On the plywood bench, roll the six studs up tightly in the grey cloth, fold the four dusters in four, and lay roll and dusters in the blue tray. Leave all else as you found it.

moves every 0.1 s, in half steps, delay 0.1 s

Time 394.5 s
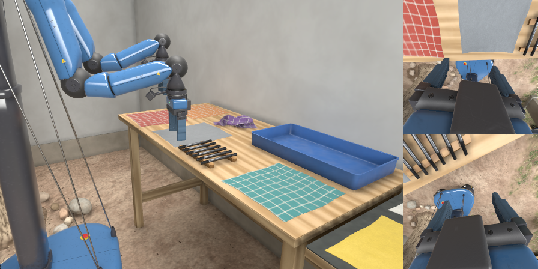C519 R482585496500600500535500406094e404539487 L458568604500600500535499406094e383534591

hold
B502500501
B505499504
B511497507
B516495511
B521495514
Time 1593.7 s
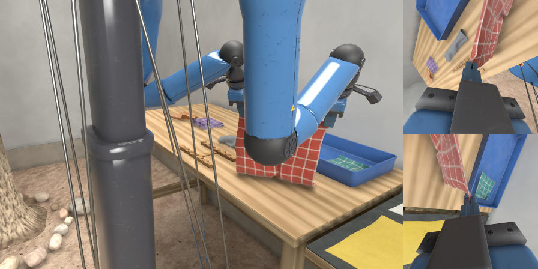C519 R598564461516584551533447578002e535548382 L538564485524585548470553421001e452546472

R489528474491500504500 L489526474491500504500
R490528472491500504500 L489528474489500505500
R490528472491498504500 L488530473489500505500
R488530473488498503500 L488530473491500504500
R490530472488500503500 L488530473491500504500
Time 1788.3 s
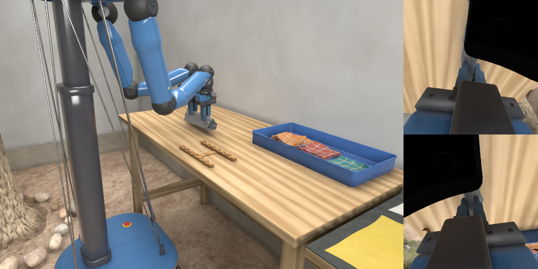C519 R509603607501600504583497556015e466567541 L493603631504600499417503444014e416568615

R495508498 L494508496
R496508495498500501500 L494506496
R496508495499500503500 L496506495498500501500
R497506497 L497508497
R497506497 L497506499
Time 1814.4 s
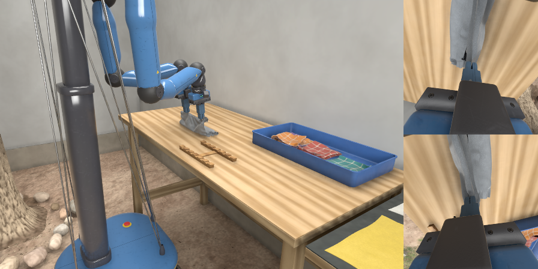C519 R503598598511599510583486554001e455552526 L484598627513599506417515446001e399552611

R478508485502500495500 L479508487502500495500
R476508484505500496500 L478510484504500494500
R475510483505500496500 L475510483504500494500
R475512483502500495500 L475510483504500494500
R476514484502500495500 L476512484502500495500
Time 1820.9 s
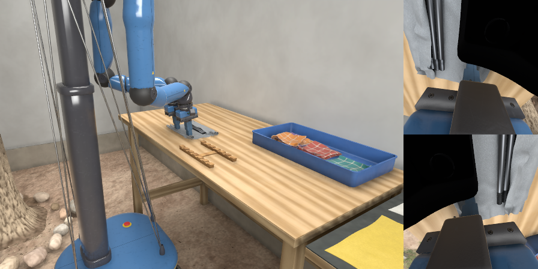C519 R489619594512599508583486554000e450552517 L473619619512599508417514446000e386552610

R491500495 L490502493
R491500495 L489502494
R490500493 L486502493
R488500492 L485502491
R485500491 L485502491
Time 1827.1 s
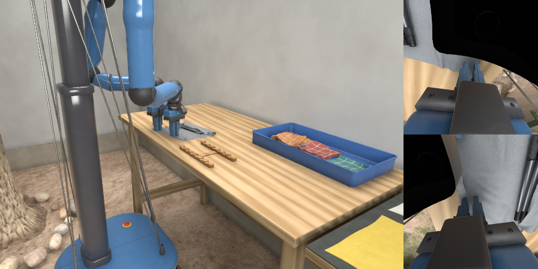C519 R471619592499600500570501572013e450552515 L448619612500600499431499428012e369549610

hold
R499502498500500500506 L497504499500500500504
R498502496500500500509 L497504497500500500508
R496502495 L494504496
R496502495500500500504 L494504496501500502505
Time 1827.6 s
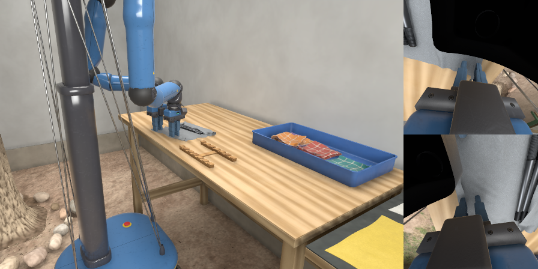C519 R471619591499600500570501572021e450552515 L448619611500600499431500428019e369549610

R496502495 L494504496
R495502493500500500504 L494504496500500500504
R495502493 L494504496
R496502495498500501504 L494504496500500500504
R496502495 L493504494
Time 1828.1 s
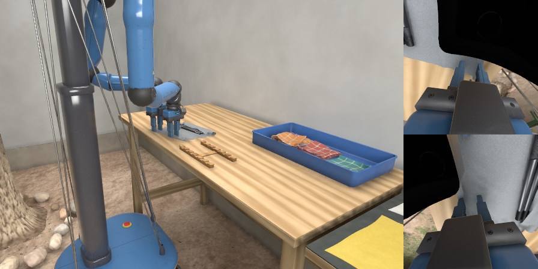C519 R470619590499600500570500572028e450552514 L447619611500600500431500428028e368549610

R495502493500500500505 L491504495500500500505
R495502493
R496502495500500500504 L494504496501502502504
R496502495 L494504496
R496502495500500500504 L494504496500500500505
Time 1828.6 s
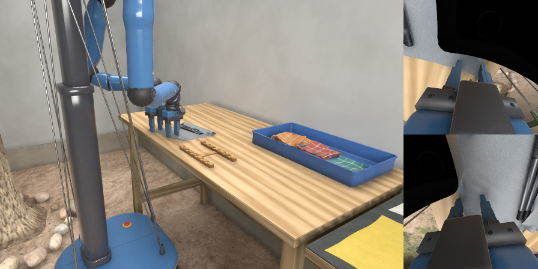C519 R469619590499600500570501572041e449552513 L446619610500600500431500428040e367548611

R496502495 L493504494
R496500495498500501504 L493504494500500500504
R496500495 L494504496
R496502495500500500504 L494504496500500500505
R496502495 L494504496
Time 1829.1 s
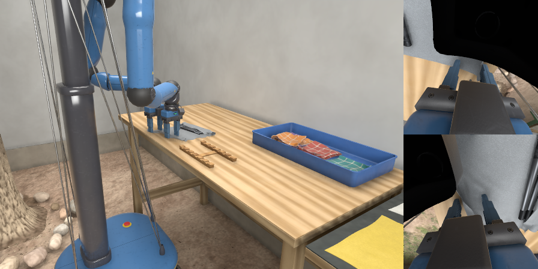C519 R468619589499600500570501572049e449552512 L445619609500600500431500428048e367548611

R496500495500500500504 L494504496500500500504
R496500495 L494504496
R497502497 L494504496
hold
L495504498
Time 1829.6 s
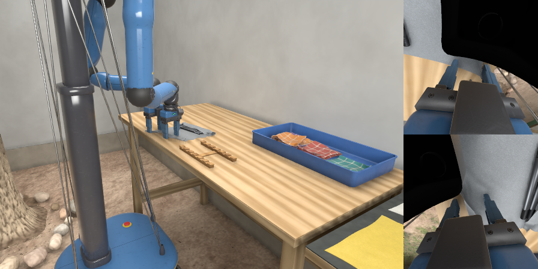C519 R467619588500600500570500572057e449552510 L445619608500600500431500428056e366548611

hold
hold
R499492498
R499484498
R500476500
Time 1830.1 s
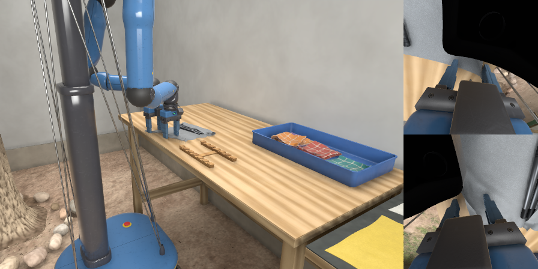C519 R467618587500600500570500572057e449552510 L445619608500600500431500428056e366548612

R500474500
R500478500
R500486500500500500495
R504492498500498500500
R511496495498498501484
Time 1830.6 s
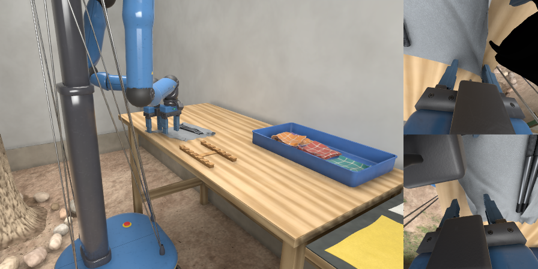C519 R467613587499600500569500572057e449552510 L445619608500600500431500428056e366548612

R519500489498496501500
R527502486500494500484
R532500484502494499500
R533500481500494500489
R531502482500494500500
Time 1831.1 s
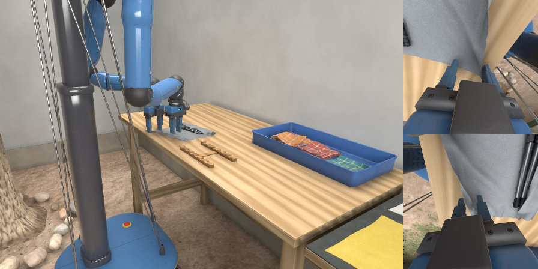C519 R474613584499600500566501575021e448551509 L445619608500600500431500428056e366548612

R530502485500494500495
R523500488499496498500
R515500494499498498500
R507504497
R502508499
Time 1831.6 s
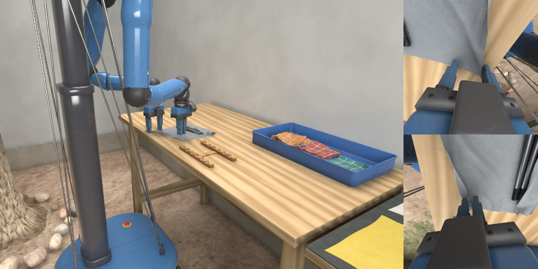C519 R481613581499600500563501578012e446551509 L445619608500600500431500428056e366548612

R500512500
R498514501
R500516500
R500518500
R500516500
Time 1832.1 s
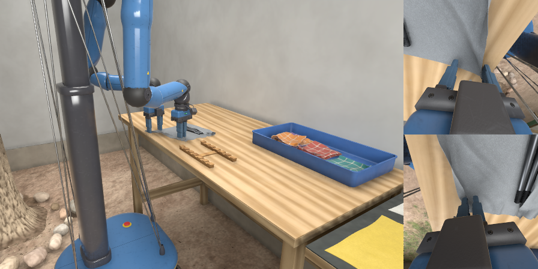C519 R481617581499600499563501578012e446551509 L445619608500600500431500428056e366548612

R498510501
R499506498
R499502498
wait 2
R499502498500500500504
R497502497500500500508
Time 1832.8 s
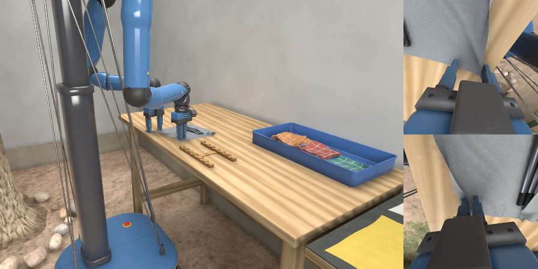C519 R481619581499600500563501578012e446551510 L445619608500600500431500428056e366548612

R496502495
R496502495500500500512
R496502495
R496502495500500500505
R495502493
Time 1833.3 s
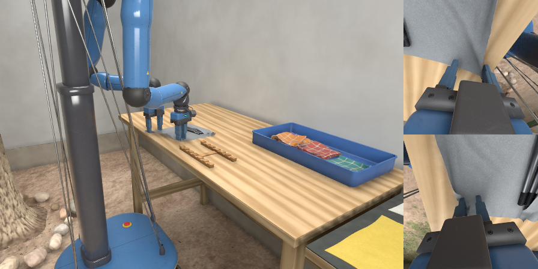C519 R480619580499600500563501578028e446551509 L445619608500600500431500428056e366548612

R495502493500500500504
hold
R496502495500500500504
R495502493
R495502493500500500504
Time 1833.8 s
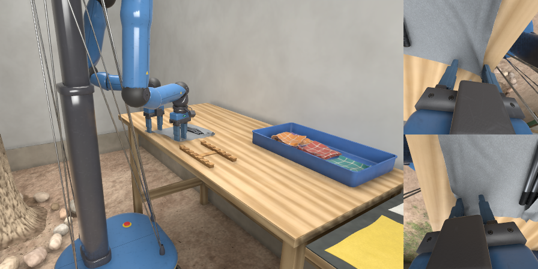C519 R479619579500600500563500578036e445551507 L445619608500600500431500428056e366548612

hold
R496502495498500501505
R495502493
R496502495500500500504
R496502495
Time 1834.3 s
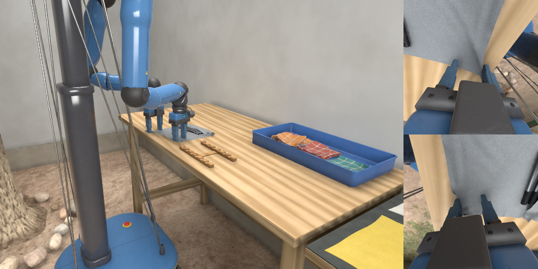C519 R478619578499600499563501578049e445551506 L445619608500600500431500428056e366548612

R496502495500500500504
R496502495
R496502495
hold
hold
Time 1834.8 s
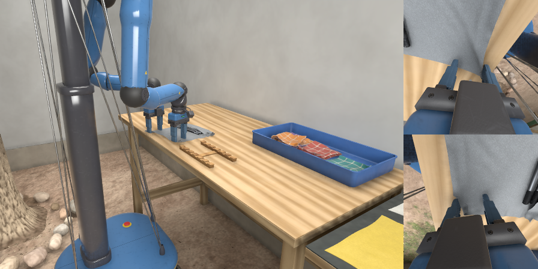C519 R478619577500600500563500578053e445551505 L445619608500600500431500428056e366548612

hold
R499494498 L497496499
R502484499 L498486501
R503476503 L503476503
R506472504 L506472504
R509472505 L509472505
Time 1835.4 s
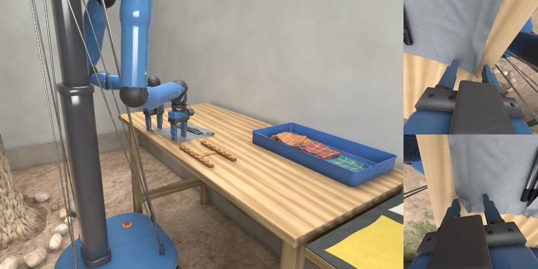C519 R478616577499600500563501578053e444551505 L444616608500600500431500428056e365548611

R510474507 L509472505
R510478507 L510478507
R510484509500500500497 L510486509
R513494510500500500497 L515494509
R515500513500500500495 L522498510500500500494
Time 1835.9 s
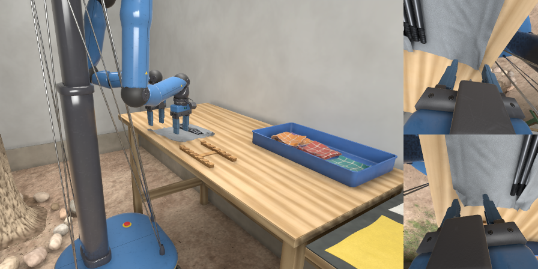C519 R480609579499600500563501578053e445551507 L447610610500600500431500428056e367548610

R519500518500502500500 L528500514
R523498523500504500492 L535500515500502500489
R527500527500504500500 L543498518
R529500531500504500493 L549498522500502500492
R530500535500506500500 L552500523
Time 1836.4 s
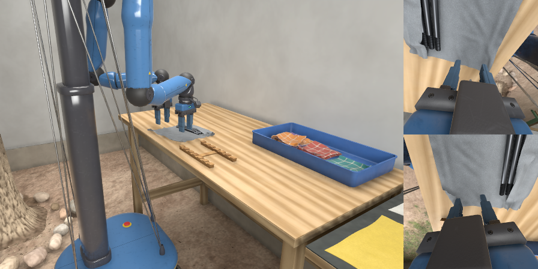C519 R486609584499600500565501576042e448552514 L456609614500600499430500429045e376551609

R531500537502506499494 L553500522499502498493
R531500537502506499500 L556498523
R531498537502506499493 L557498525500502500493
R531498537500506500500 L556500523500502500500
R531500537500506500495 L553500522499502498494
